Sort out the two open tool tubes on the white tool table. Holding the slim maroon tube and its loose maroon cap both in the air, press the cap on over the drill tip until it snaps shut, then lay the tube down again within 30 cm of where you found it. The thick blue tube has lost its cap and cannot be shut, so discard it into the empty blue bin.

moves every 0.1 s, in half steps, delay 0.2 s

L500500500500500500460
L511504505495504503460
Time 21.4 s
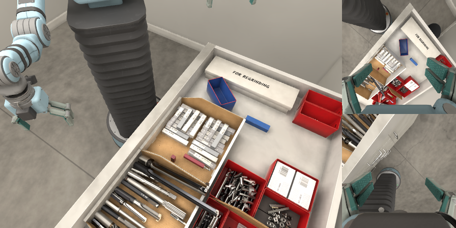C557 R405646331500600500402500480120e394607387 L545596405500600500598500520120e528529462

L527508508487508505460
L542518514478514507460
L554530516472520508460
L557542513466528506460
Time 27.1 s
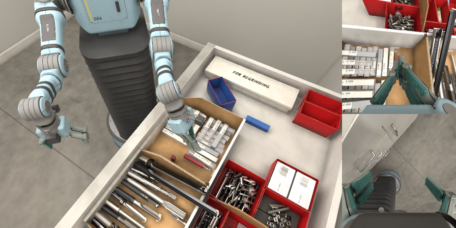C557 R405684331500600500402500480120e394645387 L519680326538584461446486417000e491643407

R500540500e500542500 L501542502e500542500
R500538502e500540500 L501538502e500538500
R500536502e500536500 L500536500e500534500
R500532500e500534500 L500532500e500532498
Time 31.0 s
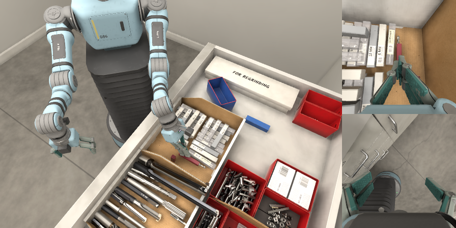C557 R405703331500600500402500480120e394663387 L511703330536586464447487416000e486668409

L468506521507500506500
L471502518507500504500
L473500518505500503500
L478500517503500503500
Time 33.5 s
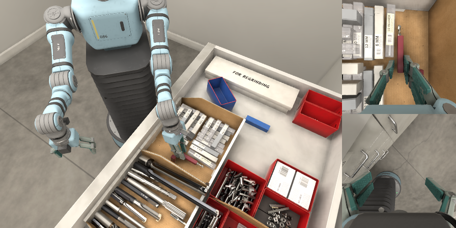C557 R405703331500600500402500480120e394663387 L509707332523594474446490417023e490660407

L500500500500500500488
hold
hold
hold
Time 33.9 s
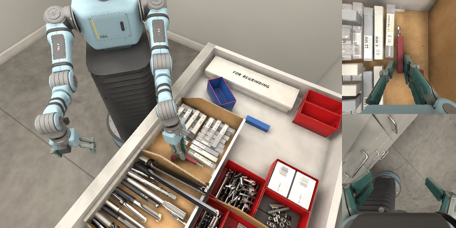C557 R405703331500600500402500480120e394663387 L509707332523593473446490417020e490660407

hold
L495498505
L486498509
L476500517
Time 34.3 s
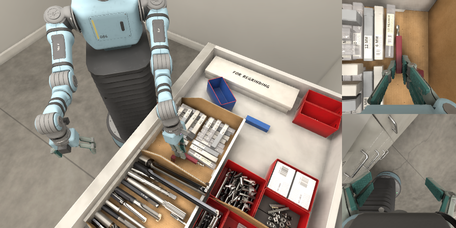C557 R405703331500600500402500480120e394663387 L508707332523593473446490417015e489661407

L467500525
L464500531
L462500530
L469502526
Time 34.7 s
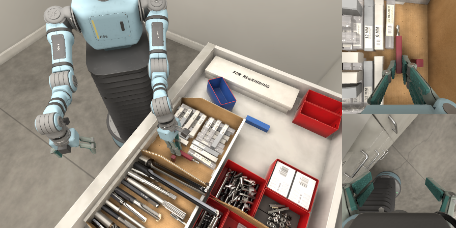C557 R405703331500600500402500480120e394663387 L503707336523593472445489417015e486668409

L475502519502500500510
L488500509502500500509
L495500503
hold
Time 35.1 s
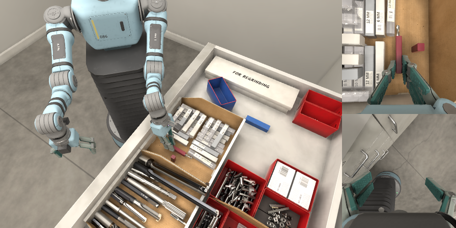C557 R405703331500600500402500480120e394663387 L497707340523593473445489417018e481675412

hold
hold
L516498491
L531500481
L540500476
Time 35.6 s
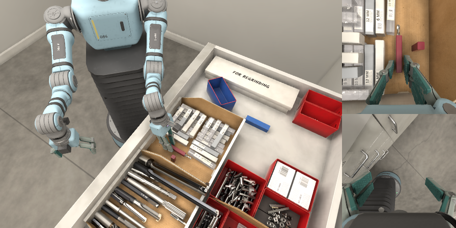C557 R405703331500600500402500480120e394663387 L497707340523594473445490417024e481674411

L542500477
L534498479
L524498485
L514498491
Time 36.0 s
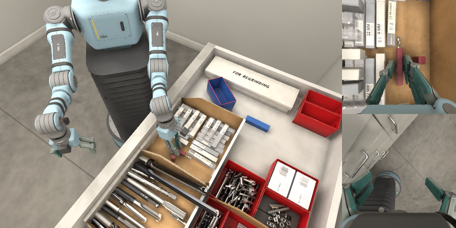C557 R405703331500600500402500480120e394663387 L505707336523594474446490417024e486668409

L505500497
hold
L498500500500500500476
hold
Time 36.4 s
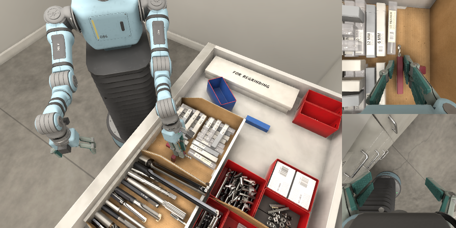C557 R405703331500600500402500480120e394663387 L508707334523594474446490417024e489665408

hold
hold
hold
hold
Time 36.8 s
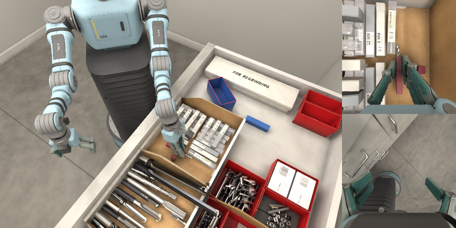C557 R405703331500600500402500480120e394663387 L508707334523594474446490417015e489664408

R519488498500494492460 L500478502
R542474497498486481460 L500452500
R560460499496480472460 L499426498496502501500
R571450502494476464460 L493412494491504504500
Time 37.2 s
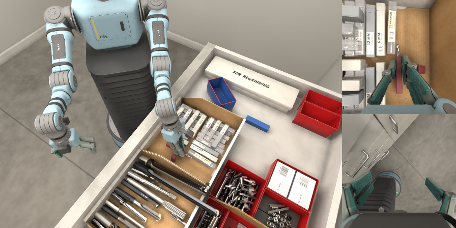C557 R408701330504600500403504477117e394661387 L508704334523594473445490417014e489663407

R581442504493470459460 L479406485476508505500
R586438508491468457467 L464404477462514506500
R588436512490468455500 L454412479452520505500
R589436514488466452500 L450416486446520504500
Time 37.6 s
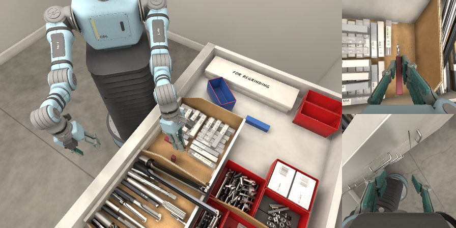C557 R424690331529596499413526458051e395657386 L505685331519590460442478421014e488663407

R591438517486468454500 L451420497444518503500
R593438515484472453500 L455426508444516503500
R593442515485476451500 L463442516449516507500
R591446515486482452500 L473458518457514511500
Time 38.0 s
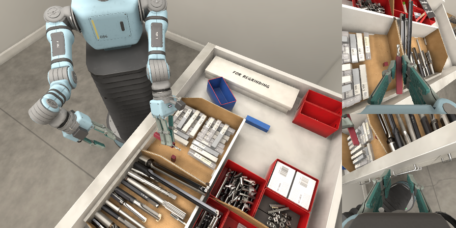C557 R443677334558581502438546437042e397656386 L494667329510567427433450445014e482675412

R586452512488488454500 L484474515467512511500
R574460509491492461500 L491488510477510509500
R556470505493496468500 L495496505
R538478503495498476500 L498500501496502501500
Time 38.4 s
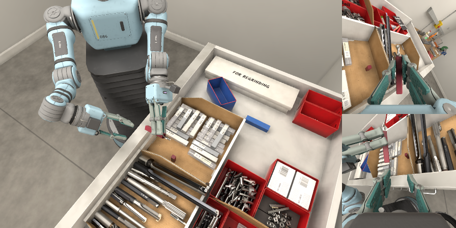C557 R462666337581559504463556426042e401658388 L489659333499544410433433468014e482685418

R518488502497500487500
hold
hold
R500500500
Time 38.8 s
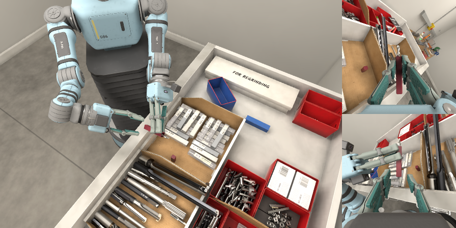C557 R468662338588548504471558424042e402659388 L489659333497541409433431471014e482686418

R502502500
R512506501
R524512501
R531516501
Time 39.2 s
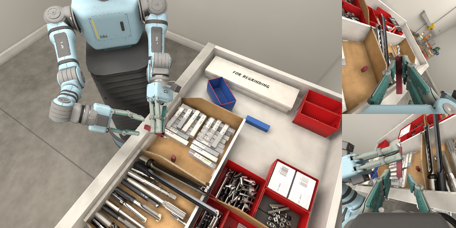C557 R470663338588547503472559424042e403660389 L489659333497541409433431471014e482686418

R531516501
R526514502
R520512501
R510506500
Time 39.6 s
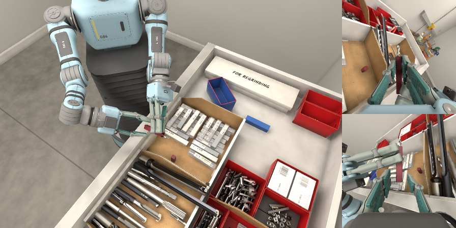C557 R476666338588547504472559424042e406659390 L489659333497541409433431471014e482686418

R504502501
hold
R500500500500500500460
R500498500500500500460
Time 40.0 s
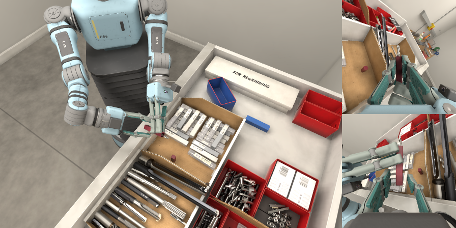C557 R478667338588547504472559424042e407659390 L489659333497541409433431471014e482686418

R500498500500500500462
hold
hold
hold
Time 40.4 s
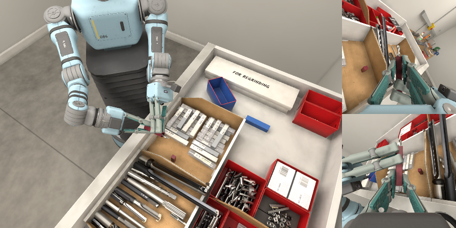C557 R478667338588547504472559424015e407658390 L489659333497541409433431471014e482686418

hold
hold
L500498502500500500522
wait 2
L500500500
hold
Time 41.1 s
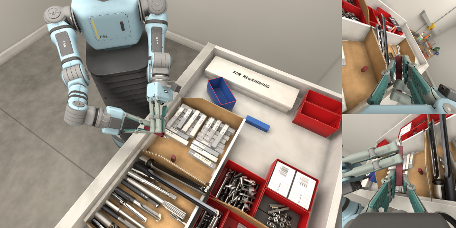C557 R478667338588547504472559424015e407658390 L489659333497541409433431471024e482686418

hold
L500496510
L501486531
L502482537506492510500
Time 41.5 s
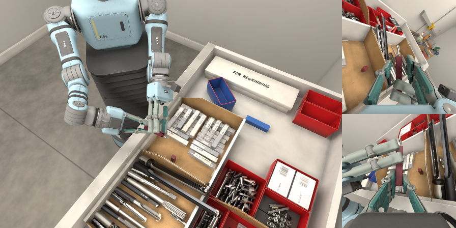C557 R478667338588547504472559424015e407658390 L489659334497541409433431471037e482686418

L503486530513480525500
L507490516516470537500
L514490509519464541500
L522490503519462541500
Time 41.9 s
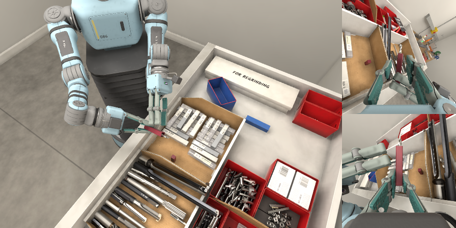C557 R478667338588547504472559424015e407658390 L490656340501547412450424459037e481683417

L531488501517460541500
R500500502 L542486497517460543500
L549488491517460543500
L555498484517462543500
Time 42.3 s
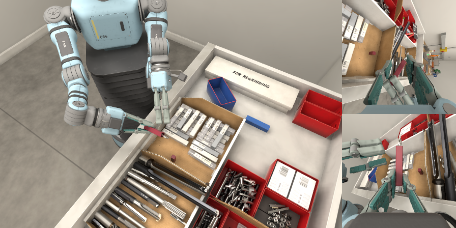C557 R477667338588547504472559424015e407658390 L495654341508558419484420442037e483677413

L554512480516464545500
R498496500495496497500 L547526476516468547500
R492486500485490494500 L537540474517472549500
R487478503474484490500 L525556473517474551500
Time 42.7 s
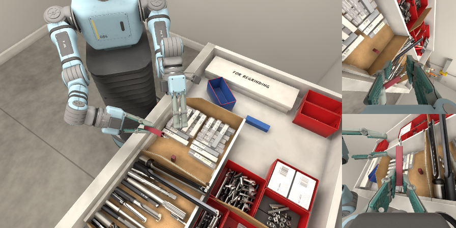C557 R477667338588547504473558423015e407659390 L507656336506572431532433433037e497664409

R485476505464478486500 L508568475517476553500
R484474507457474482500 L493580478517478553500
R486476509453472481500 L482586481517478553500
R490480510451474481500 L475584484515480549500
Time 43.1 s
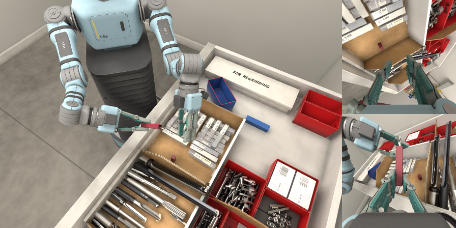C557 R474662339592539506490538408015e404660389 L510670330488580441566462435037e505661410

R491480510447474480500 L472580489516480545500
R495482511447476480500 L473566494513484534500
R495484511447476482500 L476550497509488525500
R495486511451478482500 L484530498505494515500
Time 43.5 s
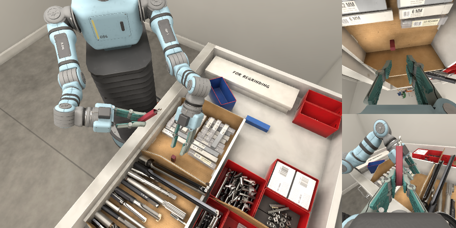C557 R473658341595528511511500401015e402662389 L505687328470580448582493443037e506664411

R495486511455482483500
R495488511464486488500 L498502501
R496488509473488492500
R497492505485492494500
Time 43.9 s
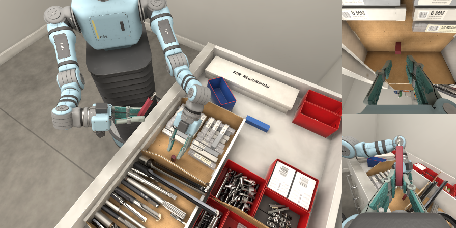C557 R471655343596522516523466409015e401663389 L503691327466579449584500445037e506665411

hold
hold
L500500500
hold
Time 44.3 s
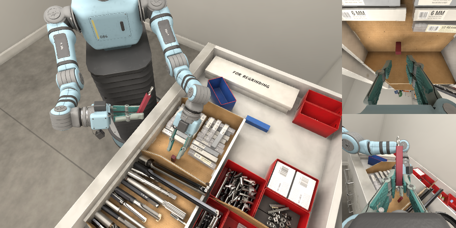C557 R471654344596520518525459412015e400662389 L503691327466579449583500445037e506665411

L498508500
L497526497
L495538497
L495538497
L497532497
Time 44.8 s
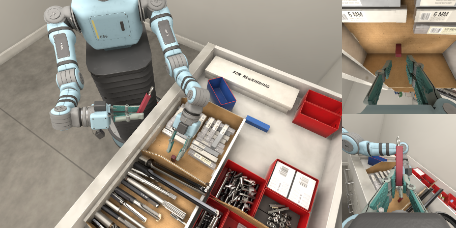C557 R471654344596520518525460412015e400662389 L502696327466579449583500445037e505667412

L497528497
L497528497
L497526497
L498520500
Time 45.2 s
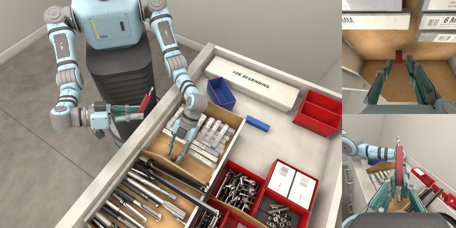C557 R471654344596520518525460412015e400662389 L501702326466579449583500445037e505668412

L500508500
L500502500
hold
L500498500500500500464
